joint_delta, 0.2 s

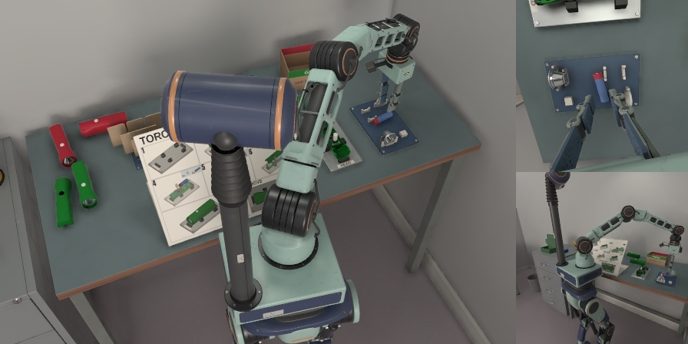R joints 30 54 -26 64 23 67 14, 490 -434 89, 1 1 -100, 94 35 1, 30. Torso joints 404. Base. Camera -670 190 1355, 61 -11 -79, -21 -98 -3

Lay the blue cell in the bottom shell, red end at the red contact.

R500504502503501493498500
